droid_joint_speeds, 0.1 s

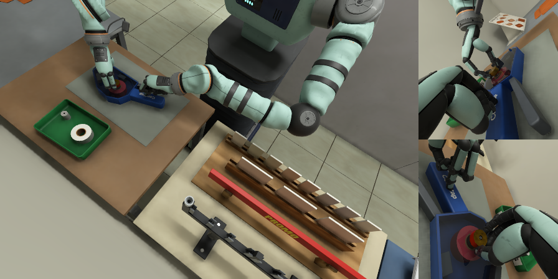R joints 78 80 -86 106 100 -35 7, 512 -254 898, 1 0 -100, 72 70 1, 11, tips 13 27 103, 20 56 105, 5 45 102. L joints 64 23 -67 98 36 -44 52, 470 -148 890, 23 -37 -90, -48 77 -43, 0, tips 18 -37 68, 14 -43 105, 5 -37 63. Torso joints 236. Base. Camera 764 195 1483, -43 -15 -89, -57 81 14

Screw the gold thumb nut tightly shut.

[-0.01, 0.00, 0.00, -0.02, 0.02, 0.00, -0.03, 0.82, 0.002, -0.016, 0.002, -0.002, 0.017, 0.003, 0.000, 0.010, -0.002, -0.01, -0.03, -0.01, -0.05, -0.02, 0.04, -0.02, 1.00, 0.000, 0.000, 0.000, 0.000, 0.000, 0.000, 0.000, 0.000, 0.000, 0.000, 0.000, 0.000, 0.00]
